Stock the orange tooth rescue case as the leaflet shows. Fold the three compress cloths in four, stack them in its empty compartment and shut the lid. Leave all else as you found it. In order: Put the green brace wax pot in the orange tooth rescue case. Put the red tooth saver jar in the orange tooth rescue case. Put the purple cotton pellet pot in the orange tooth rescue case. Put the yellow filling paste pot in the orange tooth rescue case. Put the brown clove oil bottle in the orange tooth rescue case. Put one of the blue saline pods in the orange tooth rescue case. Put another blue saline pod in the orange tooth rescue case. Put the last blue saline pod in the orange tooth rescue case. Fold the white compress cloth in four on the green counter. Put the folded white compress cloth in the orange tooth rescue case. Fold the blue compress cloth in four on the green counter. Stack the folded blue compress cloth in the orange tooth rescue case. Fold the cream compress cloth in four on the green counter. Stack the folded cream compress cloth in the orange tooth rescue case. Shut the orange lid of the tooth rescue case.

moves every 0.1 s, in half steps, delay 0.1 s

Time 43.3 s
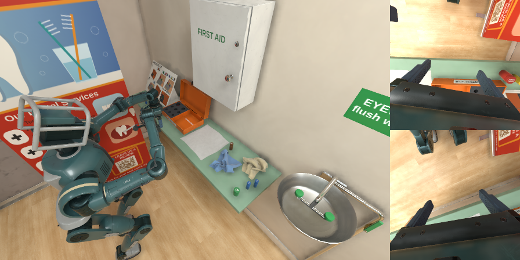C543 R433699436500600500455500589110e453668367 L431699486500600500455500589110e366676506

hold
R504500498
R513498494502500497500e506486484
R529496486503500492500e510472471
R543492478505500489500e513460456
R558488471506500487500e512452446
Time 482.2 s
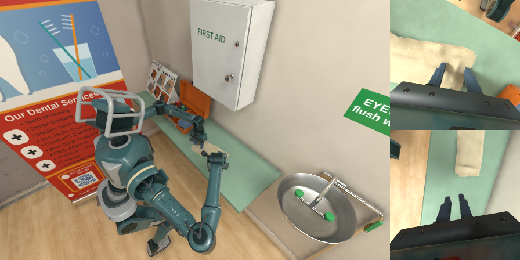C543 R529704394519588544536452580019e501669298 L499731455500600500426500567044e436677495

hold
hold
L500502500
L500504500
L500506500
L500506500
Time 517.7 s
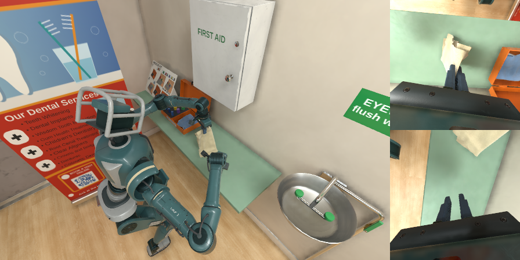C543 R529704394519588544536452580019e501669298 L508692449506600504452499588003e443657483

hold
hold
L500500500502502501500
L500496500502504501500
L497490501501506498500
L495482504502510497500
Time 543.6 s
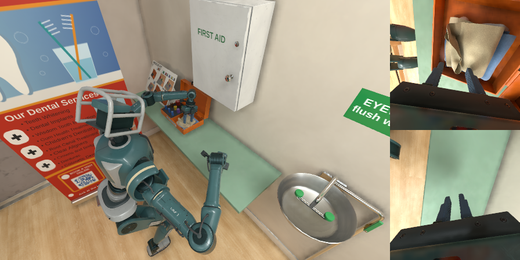C543 R529704394519588544536452580019e501669298 L479719504482596478578527557052e414669512

L498514499
L497514498500498500495
L493512496
L490508493500500500496
L489502491
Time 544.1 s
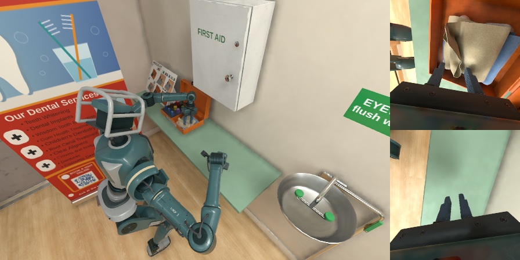C543 R529704394519588544536452580019e501669298 L478723504482596478577527558044e413671513

L488500489500500500496
L488498492
L490496493
L494496494
L495498497e499494502
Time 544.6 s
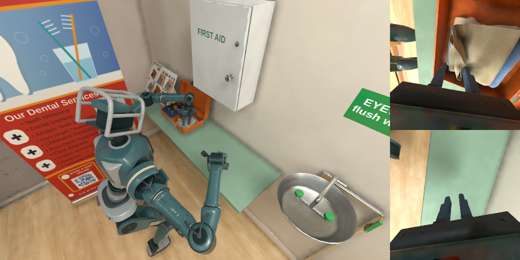C543 R529704394519588544536452580019e501669298 L475722502482596478577527558039e410671515

Le497492501
Re500502500
L500500500
hold
hold
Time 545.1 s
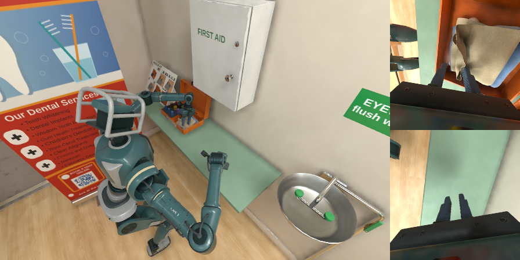C543 R529704394519588544536452580019e501669298 L475722501482596478577527557039e410670515

hold
hold
hold
L503502502500502500486
L505504503500502500474
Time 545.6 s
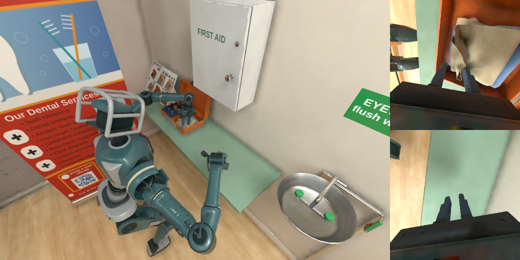C543 R529704394519588544536453580019e501669298 L475722501482596478577527557039e410670515

L505506503
L503504502
L502502501
L502502501
hold
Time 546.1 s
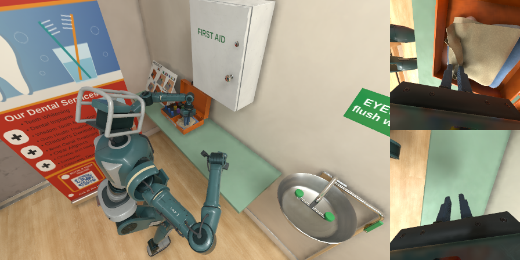C543 R529704394519588544536452580019e501669298 L476723502482596478578528557013e411670514

hold
hold
L503500502500500500493
L507502504500500500493
hold
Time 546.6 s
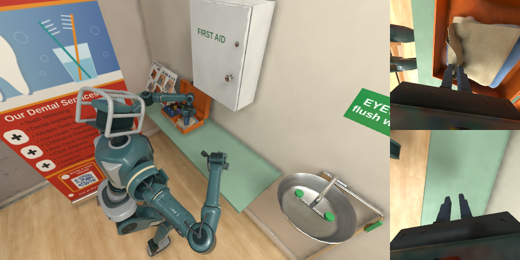C543 R529704394519588544536452580019e501669298 L476723502482596478578527557003e412670514

L501502503500500500495
hold
hold
hold
hold
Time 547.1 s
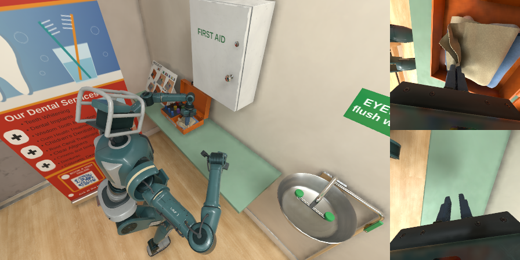C543 R529704394519588544536452580019e501669298 L477724503482596478578528557002e412671514

hold
L500498500503500499500
L500496500505500496500
L500492500508500491500
L500488500511500488500
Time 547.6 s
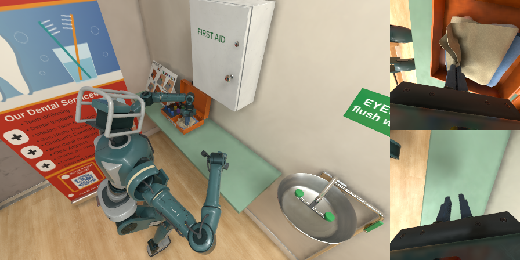C543 R529704394519588544536452580019e501669298 L477723503485597481578523558002e410670515

L500486500514500486500
L499486502517500482500
L498490499518500481500
L498492499518498481500
L498494499518498481500
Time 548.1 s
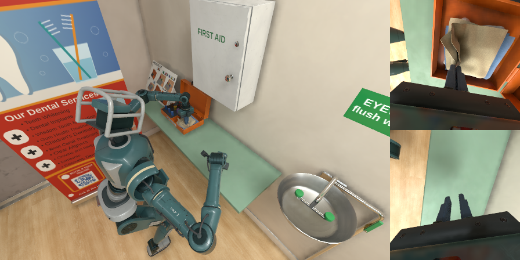C543 R529704394519588544536452580019e501669298 L477720503501600496580502560002e403667517

L497496501516500479500
L497498498515500481500
L495498497517500482500
L493500496518500481500
L493498496518500481500
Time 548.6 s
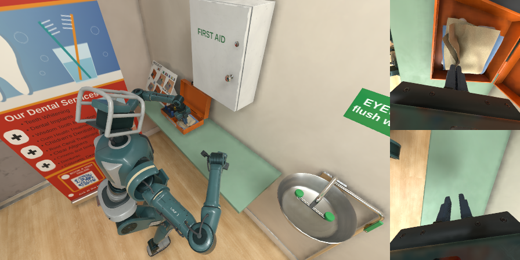C543 R529704394519588544536452580019e501669298 L475719502518598512578478558002e395667520

L495498497517500482500
L497498498518500481500
L497500498516500479500
L497502498516500479500
L497504498515500481500
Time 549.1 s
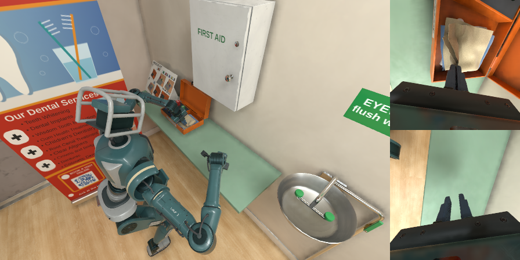C543 R529704394519588544536452580019e501669298 L474719501535590527572456553002e388668521

L497506498514500478500
L497508498514500478500
L497510498516500479500
L497510498514500483500
L498508499511500483500e490508501
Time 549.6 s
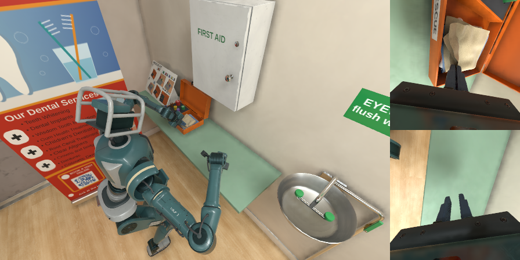C543 R529704394519588544536452580019e501669298 L474721501551577538562437546002e384672521

L498506499508500488500
L500504500506500492500
hold
hold
hold
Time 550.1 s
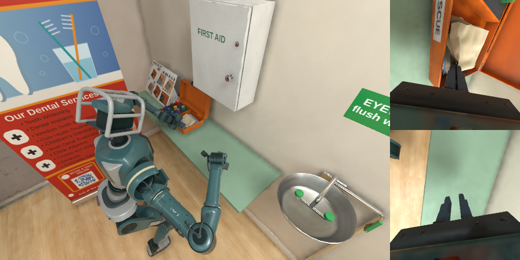C543 R529704394519588544536452580019e501669298 L473722501555572542558431543002e383673522

L498500499501500498500
L497500498502500497500
L494502494503500495500
L494502494504500493500
L496502495506500494500
L495502497505502496500
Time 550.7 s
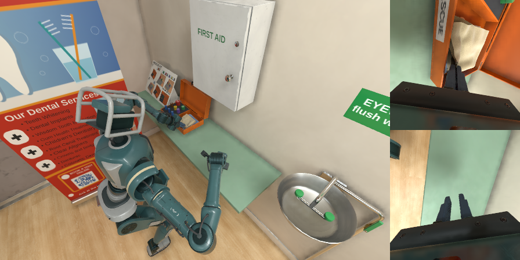C543 R529704394519588544536452580019e501669298 L473722500558569543555428541002e382674522

L497500498502500497500
L500500500
hold
hold
L502496501500502500514
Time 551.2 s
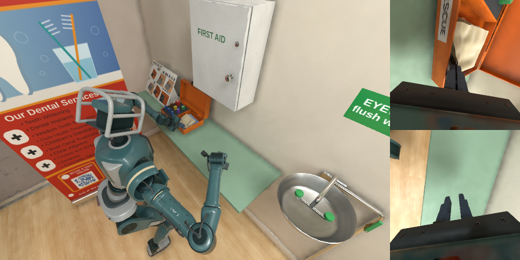C543 R529704394519588544536452580019e501669298 L472722499559567545554426540002e382675522

L505494503500502500518
L506492506500500500500
L504496505
L502496504
hold
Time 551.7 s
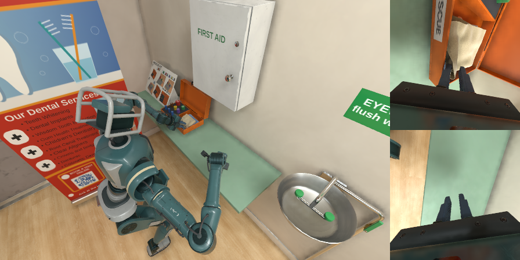C543 R529704394519588544536452580019e501669298 L473721500560567544554426540020e382674522

hold
hold
L498498499
L495496497
L491490492
L487486491
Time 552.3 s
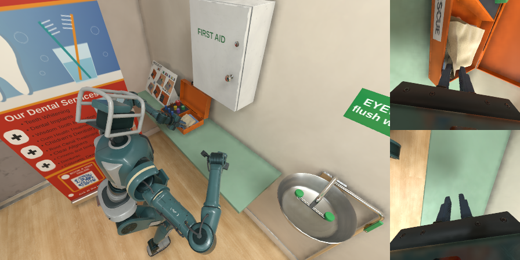C543 R529704394519588544536452580019e501669298 L472720500560567544554426539020e382674522

L485482490
L483480489
L485478490499500502500
L487476491498500503500
L488476492496500507500
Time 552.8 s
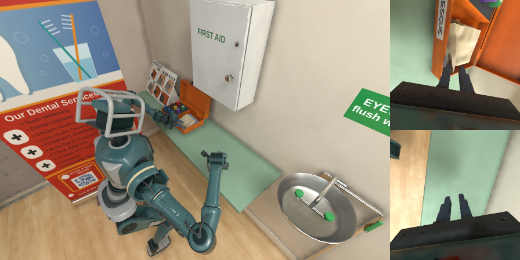C543 R529704394519588544536452580019e501669298 L468714497559568544555427540020e379671522

L487474494494500508500
L488474497494500508500
L488472499496500507500
L490472501493500507500
L492474502493500507500
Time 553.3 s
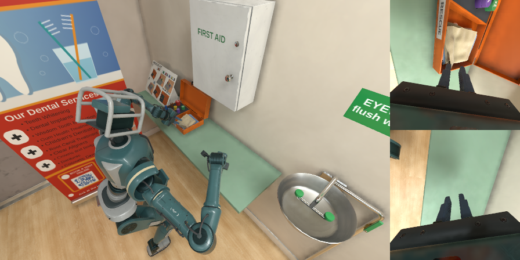C543 R529704394519588544536452580019e501669298 L465707496554574540560433544020e377667521

L491474503493500510500
L492474504492500512500e497478498
L492474504492500512500e497476498
L489476505493500510500
L491476506493500510500
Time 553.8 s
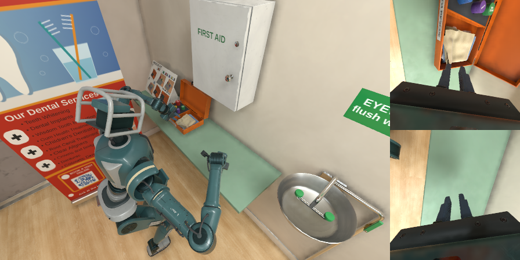C543 R529704394519588544536453580019e501668298 L463701497548581535565441548020e376663521

L493478507494500508500
L495486504496500507500
L496492502
hold
hold
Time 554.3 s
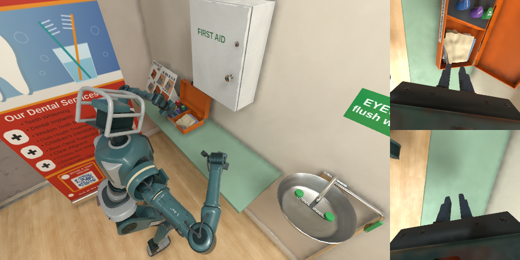C543 R529704394519588544536453580019e501668298 L461697498543585532568447550020e376661521

hold
L501494506
L503488514500500500503
L506476523
L510464536500500500504
L514456543
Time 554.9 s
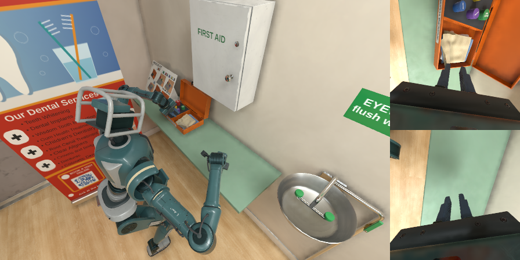C543 R529704394519588544536452580019e501668298 L462694500543585532568447550023e375660521

L515452549499498502503
L519450551
L520450552500500500500
L520450552
L520448552
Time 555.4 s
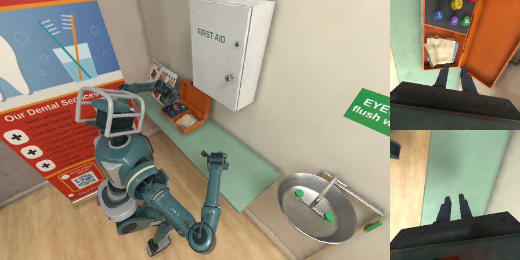C543 R529704394519588544536452580019e501668298 L466682513542585531568448551028e376657520

L523448552
L524450550e522476493
L525450553
L527450554
L529456553
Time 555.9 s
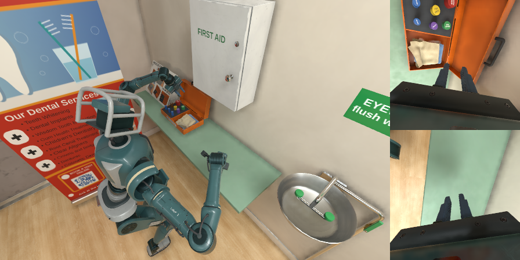C543 R529704394519588544536452580019e501669298 L473667529542585531569448551028e383651518

L532464553
L537472553
L541478554
L542484549
L539488543
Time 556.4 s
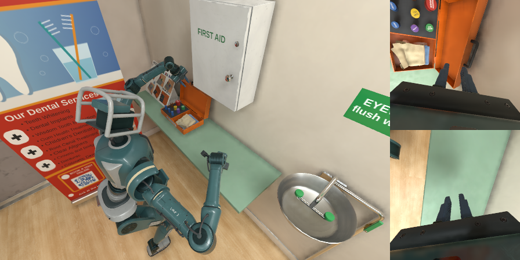C543 R529704394519588544536452580019e501669298 L482658543542585531569448551028e396647515

L528492531
L518496519
L508498510
hold
hold
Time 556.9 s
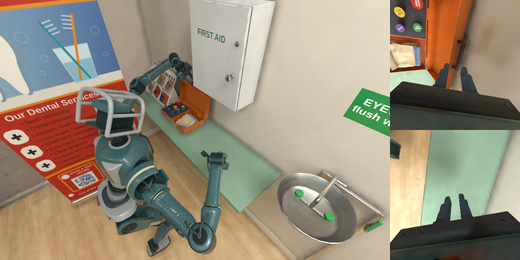C543 R529704394519588544536452580019e501669298 L487657549542585531569448551028e401646513

L502504501501500498500
L504506505
L508512510502500497500
L513514513503500495496
L514518514504500493500e497506505
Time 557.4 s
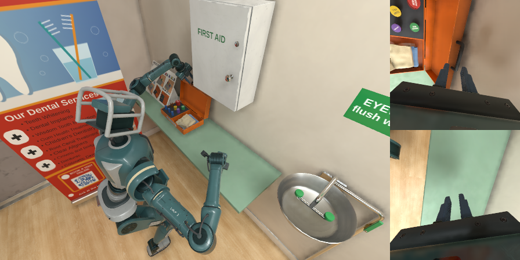C543 R529704394519588544536452580019e501669298 L489659551544584533567445550025e401648514

L515518517504500493497
L513518516504500493500
L512518515503500495500
L509512511502500497500
L507508507502500497500
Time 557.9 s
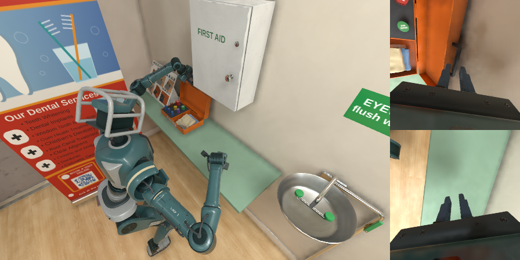C543 R529704394519588544536453580019e501669298 L492664555548580535564440548022e401650515

hold
hold
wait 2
L502500501
L502502504
L505506503
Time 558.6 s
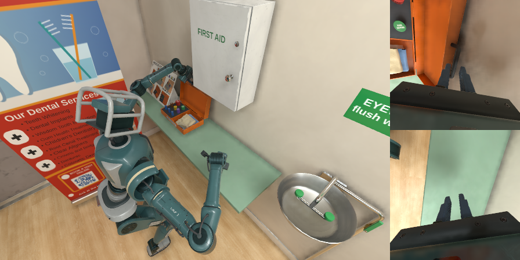C543 R529704394519588544536452580019e501669298 L493664555549580536564439547022e401651515

L505508503500500500497
L504510505
L506510506
L506510506
L507508504
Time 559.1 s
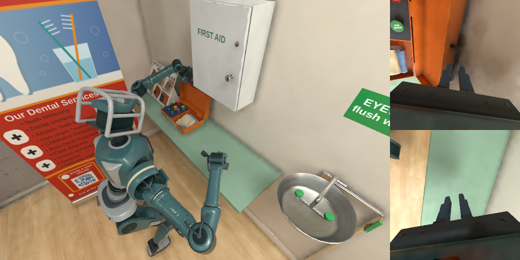C543 R529704394519588544536452580019e501669298 L494666556549580536564440547019e402652515

L507508504502500501497
L507510504
L505510503
L505510503
L505508503
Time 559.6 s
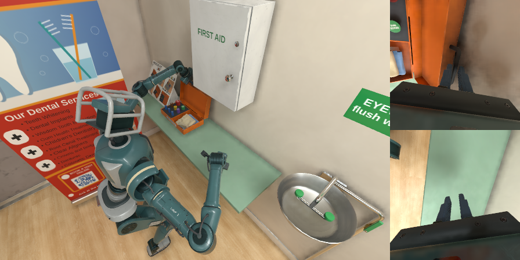C543 R529704394519588544536452580019e501669298 L496669558548580536564440547016e404653514

L507508504500500500497
L505506503
L503504502
hold
hold
hold
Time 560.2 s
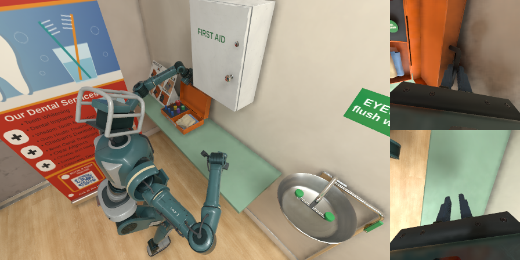C543 R529704394519588544536452580019e501669298 L497671558548580536564440547013e405653514

L498500499
L497500498
L493500496497500501500
L492498494
L490498493
L490498493
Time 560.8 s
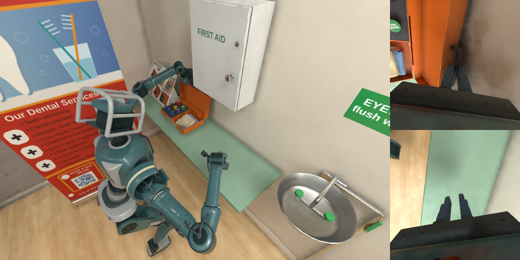C543 R529704394519588544536452580019e501669298 L496670557548580535564440548013e403653515

L490498493
L490498493
L490498493
L490500493499500502500
L490500493
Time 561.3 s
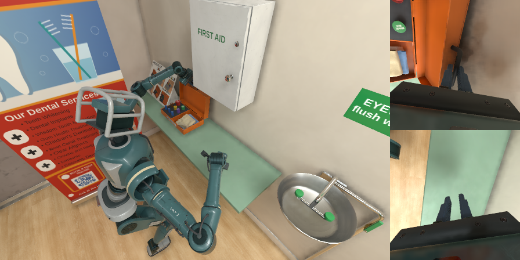C543 R529704394519588544536452580019e501669298 L493670555548580535564440548013e401654516

L490500493
L490500493
L490500493
L490500493
L490500493
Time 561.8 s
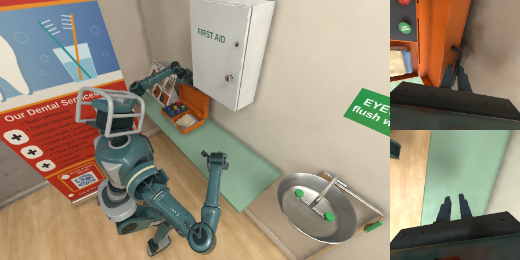C543 R529704394519588544536452580019e501669298 L490669553548580535565441548013e397654517

L490500493499500502500
L490500493
L490500493
L490500493
L492500494
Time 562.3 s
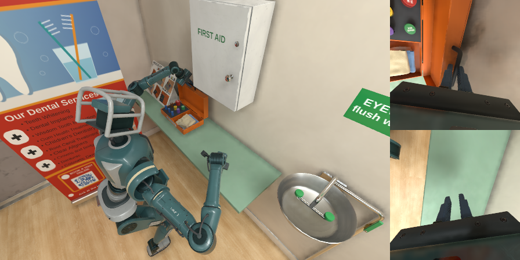C543 R529704394519588544536452580019e501669298 L488669552548581535565441548013e395654517

L492500494e492494502
L493500496e490494501
hold
L498502499
hold
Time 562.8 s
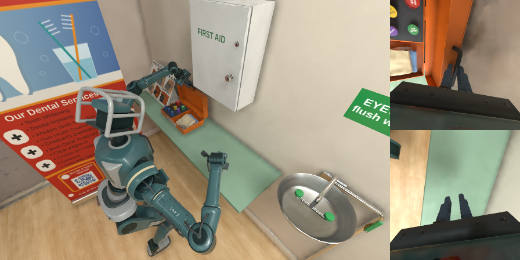C543 R529704394519588544536452580019e501669298 L486669550547581535565441548013e393653518

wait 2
L497500498
L493500496
L487500491
L480500487
L475500483
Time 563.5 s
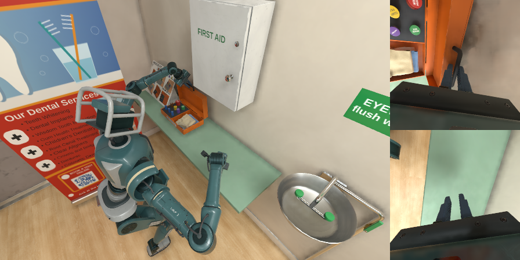C543 R529704394519588544536452580019e501669298 L485669549547581535565441548013e391653518

L472502481
L471504478
L471506478500500500500
L470506480
L472508481501500498500
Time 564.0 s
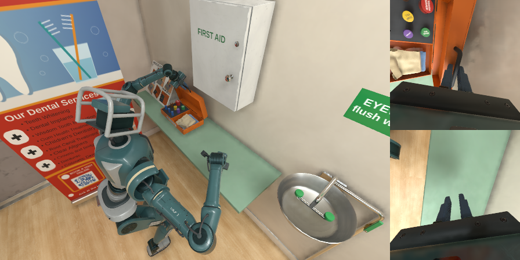C543 R529704394519588544536452580019e501669298 L478669544548581535565441548013e383655519

L473510479
L473510479
L473512479
L473512479
L472514481500500500500e469504499
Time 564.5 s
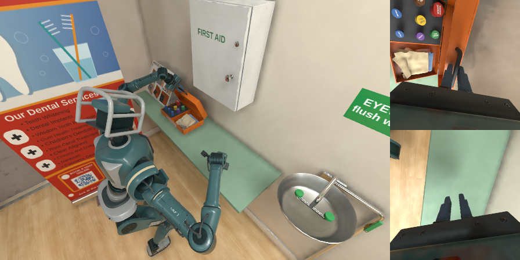C543 R529704394519588544536452580019e501669298 L470672538548580536564440548013e374658520

L473516482e465504498
L475516481
L475516481
L475518483501500498500
L475520483
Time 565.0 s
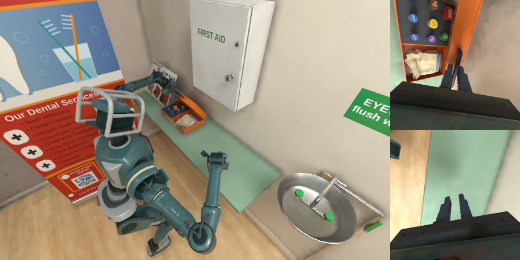C543 R529704394519588544536452580019e501669298 L463676533549580536564440548013e367659520

L476520482
L478520483
L479522484
L478524486
L478526486500500500500
